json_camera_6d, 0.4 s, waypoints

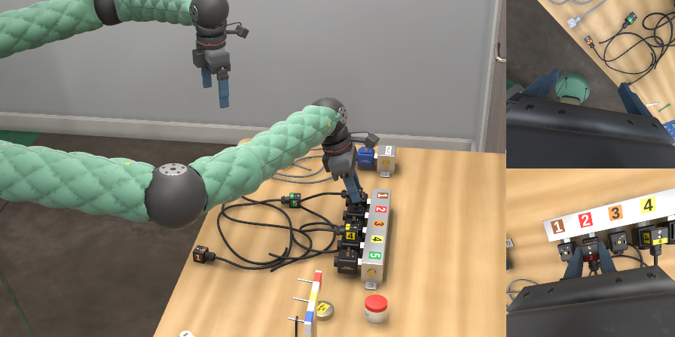R 240 57 1922, 36 83 42, -19 51 -84, 27. L -90 -182 1963, 4 85 52, 37 47 -80, 110. Camera 1148, -4 -86 -52
{"right": {"position": [0.240, 0.057, 1.922], "rotation": [0.912, -0.223, -0.344, -0.193, 0.509, -0.839], "gripper": 0.027}, "left": {"position": [-0.090, -0.182, 1.963], "rotation": [0.928, -0.226, 0.298, 0.371, 0.467, -0.802], "gripper": 0.110}}

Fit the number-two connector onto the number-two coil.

{"right": {"position": [0.241, 0.066, 1.927], "rotation": [0.912, -0.223, -0.345, -0.193, 0.509, -0.839], "gripper": 0.000}, "left": {"position": [-0.090, -0.181, 1.963], "rotation": [0.927, -0.226, 0.298, 0.372, 0.467, -0.802], "gripper": 0.110}}
